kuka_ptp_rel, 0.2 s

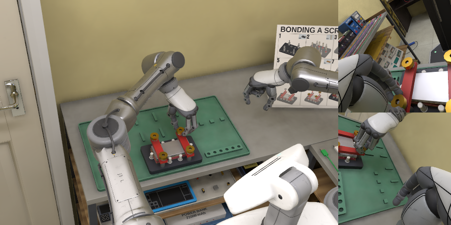R joints 82 85 -75 118 98 -48 7, 621 -292 996, 0 1 -100, 71 70 1, 27, tips 14 21 134, 16 80 135, 7 47 80, -11 43 71. L joints 87 22 -64 59 123 -95 -85, 647 -42 925, -2 -2 -100, 79 61 -3, 17, tips 16 -32 134, 25 -66 136, 7 -64 134, -11 -46 60. Torso joints 626. Base. Camera -351 408 2049, 67 -27 -69, -33 -94 5

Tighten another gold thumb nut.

R: PTP_REL {A1 -0.02, A2 0.06, A3 0.01, A4 0.04, A5 0.01, A6 0.03, A7 -0.01}
R: GRIP(26.0)
L: PTP_REL {A1 0.00, A2 0.01, A3 0.00, A4 0.06, A5 -0.01, A6 0.02, A7 0.05}
L: GRIP(0.0)
L: SET_index({index_x 0.0, index_y 1.3, index_z -0.8})
